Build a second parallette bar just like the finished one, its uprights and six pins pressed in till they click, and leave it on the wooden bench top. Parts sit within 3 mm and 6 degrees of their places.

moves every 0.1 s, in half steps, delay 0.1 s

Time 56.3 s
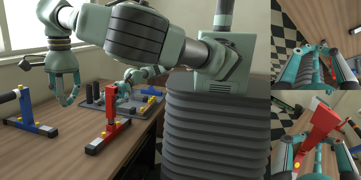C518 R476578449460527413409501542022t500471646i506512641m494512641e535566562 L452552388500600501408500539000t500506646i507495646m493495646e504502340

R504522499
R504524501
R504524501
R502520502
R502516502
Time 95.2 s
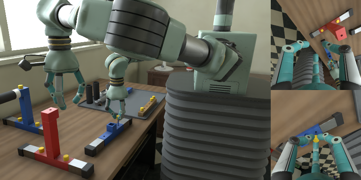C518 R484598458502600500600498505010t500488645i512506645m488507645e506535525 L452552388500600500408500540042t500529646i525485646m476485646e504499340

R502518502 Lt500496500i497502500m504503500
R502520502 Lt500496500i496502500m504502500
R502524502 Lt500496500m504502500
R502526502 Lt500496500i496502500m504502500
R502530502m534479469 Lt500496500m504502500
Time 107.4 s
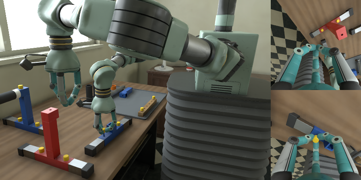C518 R472602434499600501544500590010t500485645i513505644m491506642e504530494 L453552388500600500408500540000t500508647i507497647m494496647e504499341

Rt500526482i472486476m523484479
hold
Rt500525483i471484475m523482478
hold
hold
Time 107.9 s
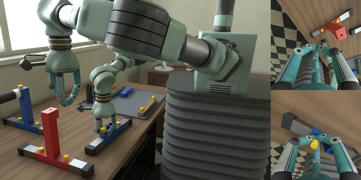C518 R472606434499600501544500590000t500490643i507503642m498505640e505533495 L453552388500600500408500540000t500507647i507497647m494496647e504499340

R502504502
R502502502
R502498502
R502494502
R502492502i471484473m524483476
R502490502
R502490502
hold
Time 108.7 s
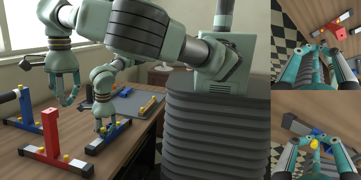C518 R472606434500600501544499590000t500490644i507502642m498504640e505532495 L452552388500600500408500540000t500507647i507497647m494496647e504499340

hold
hold
Lm505503497
hold
hold
hold
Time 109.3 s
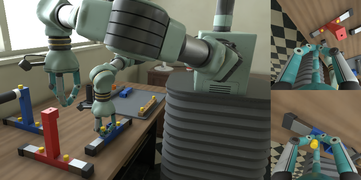C518 R472605434500600501544499590000t500490644i507502642m498504640e504532495 L452552388500600500408500540000t500507647i507497647m494496647e504499340

R505496503498500502500
R505496503497500505500e499510508
R505496503495500505500e500514516
R505498503493500505500
R505498503491500505500
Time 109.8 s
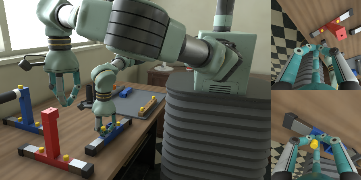C518 R472605434498600499544501590000t500490644i507502642m498504640e504532497 L452552388500600500408500540000t500507647i507497647m494496647e504499340

R505498503491500507500
R505498503491500507500
R505498503491500507500
R505498503491500507500
R505498503493500507500
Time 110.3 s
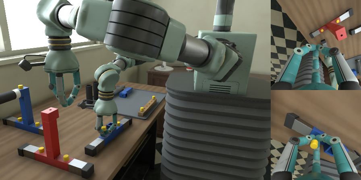C518 R472605435493600493544509589000t500490644i507502642m498504640e504534502 L452552388500600500408500540000t500507647i507497647m494496647e504499340

R505500503495500505500
R504502501
R502504502
hold
R502502502
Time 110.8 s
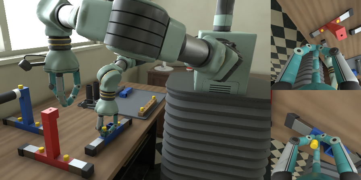C518 R472606435491599491544512589000t500490644i507502642m498504640e504536505 L452552388500600500408500540000t500507647i507497647m494496647e504499340

hold
hold
hold
hold
Rt500524483i473486477m522484479
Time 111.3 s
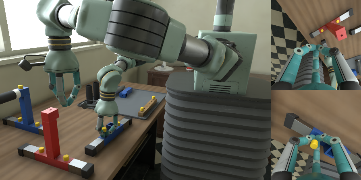C518 R472606435491599491544512589000t500490644i507502642m498505640e504536505 L452552388500600500408500540000t500507647i507497647m494496647e504499340

Rt500519488i479490484m516487486
Rt500514492i484493490m511490492
Rt500511494i488495493m507492494
Rt500509496i491496495m505494497
Rt500507497i494497497m503495498
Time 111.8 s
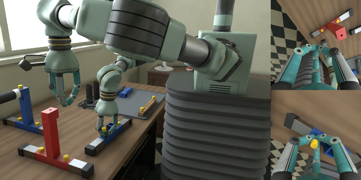C518 R472606435491599491544512589000t500489645i507503643m497505641e504536505 L452552388500600500408500540000t500507647i507497647m494496647e504499340

Rt500506497i496498498m501496499
Rt500504498i498499499m499497500
Rt500502499i500501500m497499501
Rt500501500i502501501m496500502
Rt500499500i503502502m496500502
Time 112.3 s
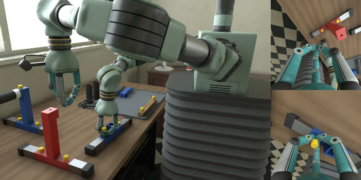C518 R472606435491599491544512589002t500488645i508504643m495505642e504536505 L452552388500600500408500540000t500507647i507497647m494496647e504499340

Ri502501501
R502496502t500501500i501500500m501500500
R502494502t500501500m501501499
Rt500499500i502501500m499501500
R502492502t500497500i502502500m497502500
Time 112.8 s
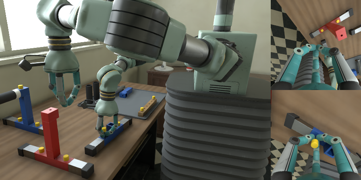C518 R472606435491599491544512589005t500488646i509504644m494506643e504536505 L452552388500600500408500540000t500507647i507497647m494496647e504499340

Rt500495500i503502500m496502500
R502490502t500491501i508505502m491504502 Li496502497
R502484500505500495500i508505503m490504503
R500474500511500490500t500495500i507505502m491503502
R500466498516500488500t500498500i504503501m494502502 Lt500497498
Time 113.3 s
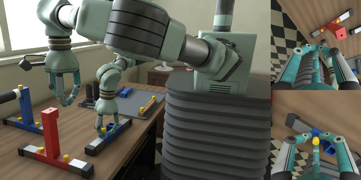C518 R472605435492599492544511589024t500478646i517510646m484510645e504535504 L452552388500600500408500540000t500507646i507496646m494496647e504499340

R499464496516500486500
R502470498i502501501 Li495503498
Rt500499500
Ri501500500
hold
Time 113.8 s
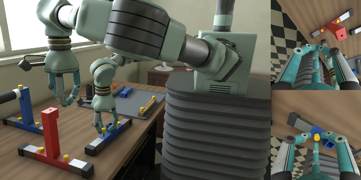C518 R472600434499600500544501590031t500476646i520512647m480512647e504529497 L452552388500600500408500540000t500508646i507496647m494496647e504499340

hold
hold
R502500500502498500500t500503500i497498500m503498500
R502504500502498498500t500511500i490494500m510494500
Rt500511500i490494500
Rt500503499i495497498m505497498
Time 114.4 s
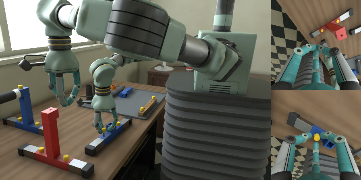C518 R472600434500600501544500590024t500480646i518510647m483510647e504529496 L452552388500600500408500540000t500508646i507496647m494496647e504499340

Rt500513493i482490489m518490489
Rt500524485i470483476m530483476
Rt500530480i464480468m536480467
hold
hold
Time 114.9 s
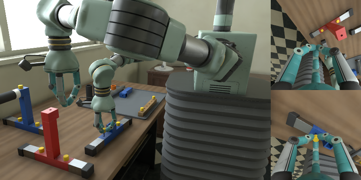C518 R472600434500600501544499590010t500487645i512506645m489506645e504529496 L452552388500600500408500540000t500508646i507496647m494496647e504499340

R502500502
R502502502i465480468
R502510502
R504514501
R504520501
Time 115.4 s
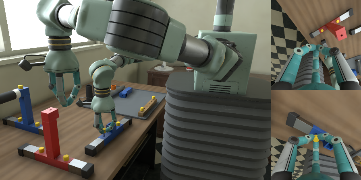C518 R472601434500600501544499590010t500487645i512507645m489506645e504530496 L452552388500600500408500540000t500508646i507496647m494496647e504499340

R504524501
R502526502
R502526502
R502528502
R502524502
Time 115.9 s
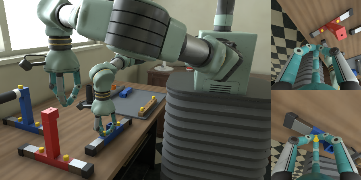C518 R472605434500600501544499590010t500487645i512507645m489506645e504532495 L452552388500600500408500540000t500508646i507496647m494496647e504499340

R505516503
R505512503
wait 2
R502504502t500515492i480488487m520489487
R502498502t500499500i499500500m501500500
R502496500t500499500i501501500m499501500
Rt500498500i502501500m498501500
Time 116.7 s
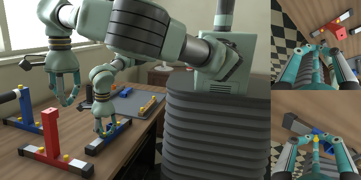C518 R472606434500600501544499590013t500486645i513507646m488507646e505533495 L452552388500600500408500540000t500508646i507496647m494496647e504499340

Rt500497500i502501500m498501500
R504492501t500491500i507504500m493504500
R505470503t500482501i517509500m483510500
R503444508500498500500t500481501i519511500m481511500
R505426532502490500500t500486501i513508501m487508501
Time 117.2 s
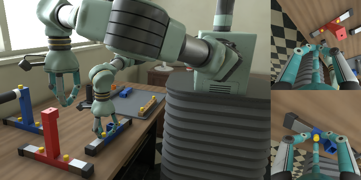C518 R472604434500600501544499590040t500471646i525514646m476514646e505532495 L452552388500600500408500540000t500508646i507496647m494496647e504499340

R509424561502480500500i506504501
R513440601504470497500
R515458629505462495500m499500500
R515474647505456495500
R516480653507454495500e512474624
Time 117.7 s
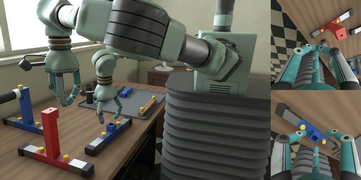C518 R473592450501600503528497596061t500461646i534520647m467519647e503522508 L452552388500600500408500540000t500508646i507496647m494496647e504499340

R518484655507452495500e520474624
R518484655507452493500
R518486655507452493500
R518486655505452493500
R518488655505452493500
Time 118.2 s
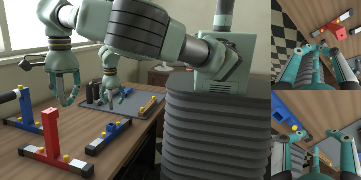C518 R476590480503600508496492600062t500461646i534520647m466519647e507515533 L452552388500600500408500540000t500508646i507496647m494496647e504499340

R518490655505454491500
R518492655505454491500
R516494655505454491500
R516496655505452491500
R518498655506452489500
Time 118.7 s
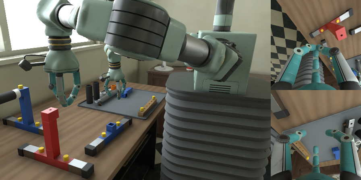C518 R479588510505599512464490593062t500461646i534520647m466519647e517509554 L452552388500600500408500540000t500508646i507496647m494496647e504499340

R519502657506452489500
R519504657505452489500
R516506655505454489500
R516506655505454489500
R516508655505454489500
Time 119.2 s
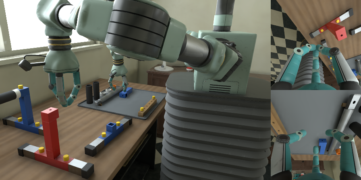C518 R482589541507598517436491576062t500461646i534520647m466519647e530506569 L452552388500600500408500540000t500508646i507496647m494496647e504499340

R516508655505452489500
R518508655502452488500
R518510653502454488500
R517522645502456488500
R514538627505462489500
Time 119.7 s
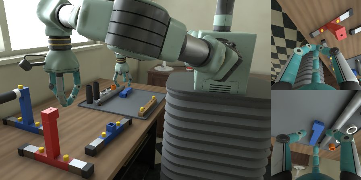C518 R485591571509597521415497552062t500461646i534520647m466519647e540505579 L452552388500600500408500540000t500508646i507496647m494496647e504499340

R511552589503472492500
R508554553
R505540523
Lt500496499
hold
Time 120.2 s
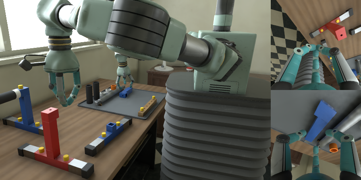C518 R486601586510597523408500539062t500461646i534520647m466519647e543511581 L452552388500600500408500540000t500508646i507496647m494496647e504499340

R504500499 Lt500496498
hold
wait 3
R502498498
R501498496
Li495503497
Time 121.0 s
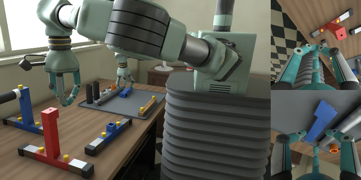C518 R486601586510597524408500539062t500461646i534520647m466519647e543512582 L452552388500600500408500540000t500507646i507496647m494496647e504499340

hold
hold
R502498500
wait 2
R502518500
R504536497
R504550497
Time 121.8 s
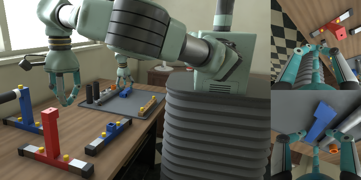C518 R486602586510597524408500539062t500461646i534520647m466519647e543512581 L452552388500600500408500540000t500507646i507496646m494496647e504499340

R502548498
R502534500
hold
hold
hold
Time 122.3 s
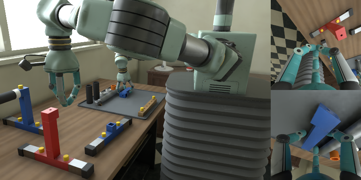C518 R486610585510597524408500539062t500461646i534520647m466519647e541517581 L452552388500600500408500540000t500507646i507496646m494496647e504499340

hold
Rt500508500i493495500m507496500
Rt500512500i489494500m510494500
Rt500512500i489494500m510494500
Rt500502500i496498499m504498499
Rt500512495i485490493m515491493
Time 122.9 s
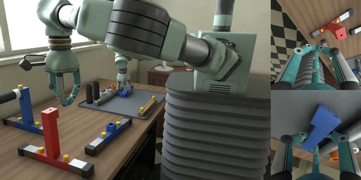C518 R486610585510597524408500539043t500470647i525515647m474515647e541517581 L452552388500600500408500540000t500507646i507496646m494496647e504499340

Rt500525488i472482482m529482482
Rt500533482i466478474m534478475
Rt500533481i476479480m523480481
Rt500538479i485477486m515478487
Rt500535482i481479483m519480483
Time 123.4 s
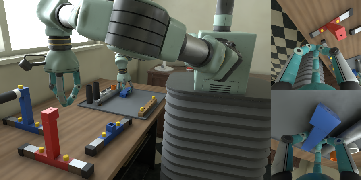C518 R486610585510597524408500539022t500471646i506513639m494513639e541518581 L452552388500600500408500540000t500507646i507496646m494496647e504499340

hold
R504494499
R502488500t500533483i482480483m518480483
R502478500
R502452498t500532484i483480484m517481484
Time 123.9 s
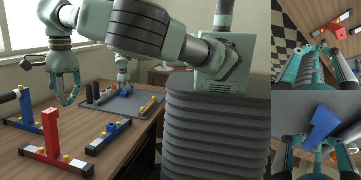C518 R486610585510597524408500539022t500472646i506513640m494513640e541517581 L452552388500600500408500540000t500507646i507496646m494496647e504499340

R503418493i484481485m516481485
R500402474496502503500t500531485
R495414440491502505500
R492446404485502508500
R488478376479502509500i485481486m515482486
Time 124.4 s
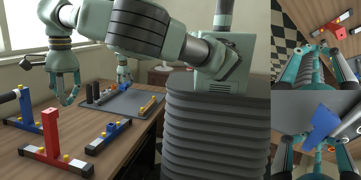C518 R485596580508597521408499540022t500472646i506513640m494513640e543509582 L452552388500600500408500540000t500507646i507496646m494496647e504499340

R486498361475502510500
R485508353473502512500
R485512353473502512500
R486512350473502512500 Lt500497499
R486512350473502512500
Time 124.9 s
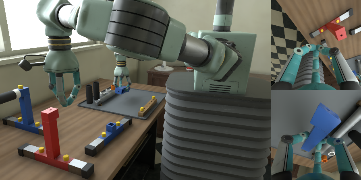C518 R482597553501600505409499541022t500472646i506513640m494513640e540510580 L452552388500600500408500540000t500507646i507496646m494496647e504499340

R486510350471502512500 Lt500497498
R488506350470502514500 Li495502498
R488500350466502515500
R493492352462502518500
R493482354456502518500
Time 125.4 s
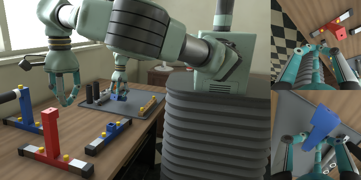C518 R478599522492599486409499542022t500472646i506513640m494513640e534517575 L452552388500600500408500540000t500508646i507496647m494496647e504499340

R495472355453502521500
R497464357449500524500
R500456359445500524500
R502448362441500527500
R505440366437500527500
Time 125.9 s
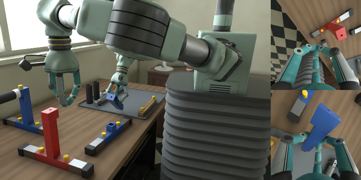C518 R477593493479587456410500543022t500472646i506513640m494513640e532526573 L452552388500600500408500540000t500508646i507496647m494496647e504499340

R505434368436500530500
R507432370434500530500
R507430370432500532500
R506434372434500530500
R507442378438500529500
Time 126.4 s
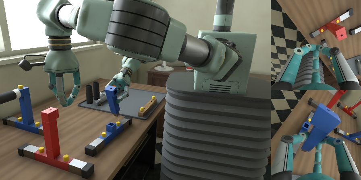C518 R477581466465555425410501543022t500472646i505513640m494513640e533543571 L452552388500600500408500540000t500508646i507496647m494496647e504499340

R506466400449500524500
R506498432464500517500
R505516463
R504518483489500506500
hold
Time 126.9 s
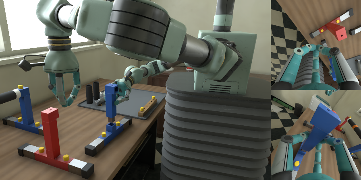C518 R477577449459528413410501543022t500472646i505513640m494513640e534563562 L452552388500600500408500540000t500508646i507496647m494496647e504499340

hold
hold
hold
R504498501
R506500501502498500500 Lt500496499
R506504501
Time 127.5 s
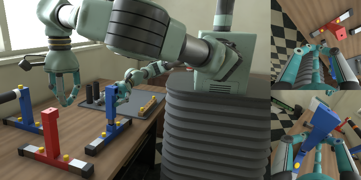C518 R477578448459526412410502543022t500472646i505513640m494513640e535566562 L452552388500600500408500540000t500508646i507496647m494496647e504499340

R504508501
R504514501 Lt500496498
R504520501
R504524501
R504524501
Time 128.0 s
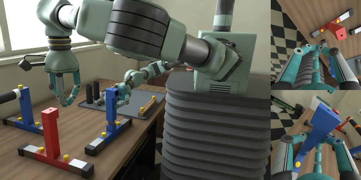C518 R477581449460527412409501542022t500472646i505513640m494513640e535566562 L452552388500600500408500540000t500507646i507496647m494496647e504499340

R504520499
R504516499
hold
hold
Lt500497498
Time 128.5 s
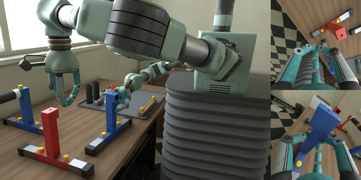C518 R477585449460527412409501542022t500472646i505513640m494513640e536567561 L452552388500600500408500540000t500507646i507496647m494496647e504499340

hold
hold
hold
R504496501
hold
R506496501
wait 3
R505496503t500523490i489486490m512486490
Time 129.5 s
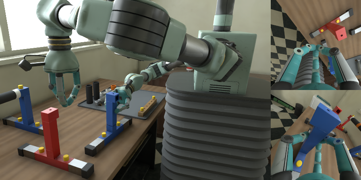C518 R477585449460527412409501542022t500472646i506513640m494513640e536567561 L452552388500600500408500540000t500507646i507496647m494496647e504499340

R507496505t500508497i496495497m504495497
R507496505500502500500t500499500i501500500m499500500
Rt500498500i502501500m498501500
Rt500498500i503501500m498501500
R505496505t500497499i503502500m497502500
R514490524502500498500t500489500i520508504m481507504
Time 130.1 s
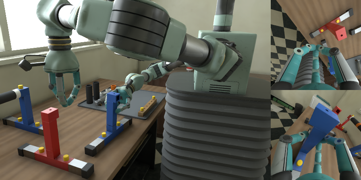C518 R478585449459527413409501542027t500468646i508515640m492515641e537568562 L452552388500600500408500540000t500507646i507496647m494496647e504499340

R520478552505502491500t500491500i522505505m475510505
R521460586514506474500t500497500i519503504m478504504
R514442609526512454500t500501500i510500502m490499502
R508428624535520436500i505500501
R502422627544528425500i503500501
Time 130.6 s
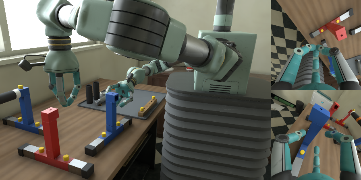C518 R480581460460536416411508545061t500460646i531520646m467521646e539559570 L452552388500600500408500540000t500507646i507496647m494496647e504499340

R501420629547536422500
R499420630549542422500 L505498503
R499424630548550426500e488340504 L513498522t500496498
R501432629546556429500e491354493 L523498549
R502446629541564433500m499500500 L538498583
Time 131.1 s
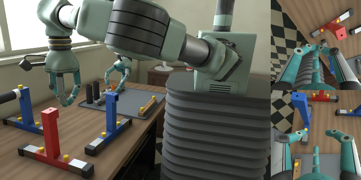C518 R479568486472576441436531570061t500461646i533520646m467520646e537526578 L453552388500600500408500539000t500507646i507496647m494496647e504499340

R502460627538572440500 L550500610
R504478625531580447500 L557502627
R505494620527586452500 L560502633
R507510616520592459500 L562502635e448488576
R508524610515594465500 L564502634e448486586
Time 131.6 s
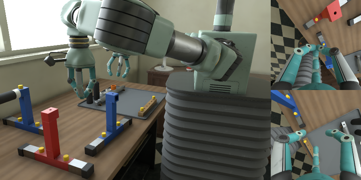C518 R480562511487595472490527596062t500461646i533520646m466520646e538507577 L461553408500600500408500540000t500507646i507496647m494496647e497498348

R509536606510596472500 L564502634
R513542601506596475500 L564502634
R512548599507598479500 L559502629
R512550597505598481500 L553506618
R512552597506600483500 L541524587
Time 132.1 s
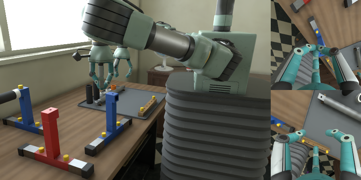C518 R481568532493599485555516582062t500461646i533520646m466520646e544508581 L473554435500600499408500540000t500507646i507496647m494496647e487495366

R514550595506600483500 L528542557
R514550595508600485500 L516550526
R514550595508600487500 L508544511
R512550595508600489500 L504534501
R512552595509598491500 L504528499
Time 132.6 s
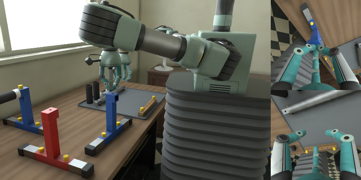C518 R484579552497600492595505529062t500461646i533520646m466520646e549514586 L478561447500600500408500540000t500507646i507496647m494496647e482499377

R511560591509596493500 L502524498
R512568585509588493500 L502526498m505502498
R507570562507564495500 L501530496t500484491i481510487m519510487
R503564536506538497500 L501532496t500473482i469517473m531518472
R500546514504518499500 Lt500468476i463521462m537521461
